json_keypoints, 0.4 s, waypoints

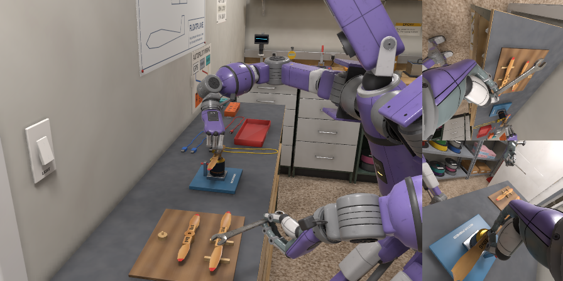R 462 -249 105, 1 0 -100, -1 100 0, 2, tips 18 35 106, 18 59 108, 6 45 63, -10 43 56. L 420 243 150, 43 -90 0, 0 0 100, 0, tips 16 -40 124, 24 -54 125, 6 -53 124, -10 -38 58. Base. Camera 623 916 583, -11 -93 -35, -99 12 1
{"right": {"points": [461.7, -249.0, 224.7, 462.5, -259.8, 104.6, 462.4, -237.9, 104.7], "thumb": [18.3, 34.7, 106.0], "index": [18.4, 58.5, 107.7], "middle": [6.4, 44.6, 63.3], "ring": [-10.1, 43.2, 55.7]}, "left": {"points": [368.3, 351.6, 150.0, 420.1, 243.4, 160.2, 420.2, 243.4, 140.2], "thumb": [16.1, -39.6, 124.0], "index": [24.0, -53.6, 125.1], "middle": [5.6, -52.7, 124.3], "ring": [-9.9, -38.1, 58.4]}, "base": [0.0, 0.0, 0.000]}

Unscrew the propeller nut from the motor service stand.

{"right": {"points": [460.8, -247.6, 223.8, 469.3, -252.8, 103.8, 453.2, -240.9, 103.8], "thumb": [17.4, 40.9, 102.9], "index": [19.4, 50.5, 103.7], "middle": [6.3, 44.9, 63.6], "ring": [-10.1, 43.2, 55.6]}, "left": {"points": [368.6, 351.5, 149.8, 420.4, 243.3, 160.1, 420.5, 243.3, 140.1], "thumb": [18.0, -64.2, 113.2], "index": [20.7, -42.0, 120.1], "middle": [5.1, -41.7, 118.1], "ring": [-9.9, -38.0, 58.4]}}
